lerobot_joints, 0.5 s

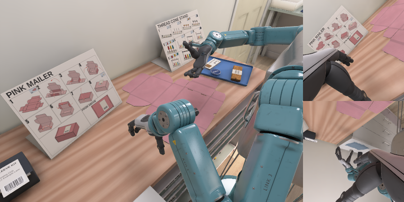R joints 70 31 -74 106 -39 32 -39, 414 99 318, 16 87 46, -52 47 -71, 96, tips 15 -12 123, 21 106 124, 4 106 125. L joints -17 48 41 141 58 -90 18, 336 399 178, 0 0 -100, -100 0 0, 96, tips 15 12 123, 21 -106 124, 4 -106 125. Torso joints 326. Base. Camera 52 690 698, 51 -56 -65, -74 -68 0
{"right_j1.pos": 69.6, "right_j2.pos": 31.4, "right_j3.pos": -74.5, "right_j4.pos": 105.9, "right_j5.pos": -39.4, "right_j6.pos": 32.5, "right_j7.pos": -39.4, "right_grip.pos": 100, "right_thumb_x.pos": 15.1, "right_thumb_y.pos": -12.1, "right_thumb_z.pos": 123.1, "right_index_x.pos": 21.2, "right_index_y.pos": 105.7, "right_index_z.pos": 124.2, "right_middle_x.pos": 4.0, "right_middle_y.pos": 106.4, "right_middle_z.pos": 125.3, "left_j1.pos": -17.4, "left_j2.pos": 47.7, "left_j3.pos": 40.8, "left_j4.pos": 141.4, "left_j5.pos": 57.7, "left_j6.pos": -89.6, "left_j7.pos": 17.7, "left_grip.pos": 100, "left_thumb_x.pos": 15.1, "left_thumb_y.pos": 12.0, "left_thumb_z.pos": 123.1, "left_index_x.pos": 21.2, "left_index_y.pos": -105.6, "left_index_z.pos": 124.2, "left_middle_x.pos": 4.1, "left_middle_y.pos": -106.2, "left_middle_z.pos": 125.3, "t1.pos": 326.3, "forward.pos": 0.0, "left.pos": 0.0, "turn_left.pos": 0.0}

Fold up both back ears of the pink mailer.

{"right_j1.pos": 63.4, "right_j2.pos": 34.3, "right_j3.pos": -64.7, "right_j4.pos": 107.9, "right_j5.pos": -1.8, "right_j6.pos": -4.8, "right_j7.pos": -30.1, "right_grip.pos": 100, "right_thumb_x.pos": 15.0, "right_thumb_y.pos": -12.0, "right_thumb_z.pos": 123.1, "right_index_x.pos": 21.2, "right_index_y.pos": 105.6, "right_index_z.pos": 124.3, "right_middle_x.pos": 4.0, "right_middle_y.pos": 106.3, "right_middle_z.pos": 125.3, "left_j1.pos": -17.3, "left_j2.pos": 47.7, "left_j3.pos": 40.8, "left_j4.pos": 141.5, "left_j5.pos": 57.8, "left_j6.pos": -89.7, "left_j7.pos": 17.8, "left_grip.pos": 100, "left_thumb_x.pos": 15.1, "left_thumb_y.pos": 12.0, "left_thumb_z.pos": 123.1, "left_index_x.pos": 21.2, "left_index_y.pos": -105.6, "left_index_z.pos": 124.2, "left_middle_x.pos": 4.1, "left_middle_y.pos": -106.2, "left_middle_z.pos": 125.3, "t1.pos": 326.1, "forward.pos": 0.0, "left.pos": 0.0, "turn_left.pos": 0.0}
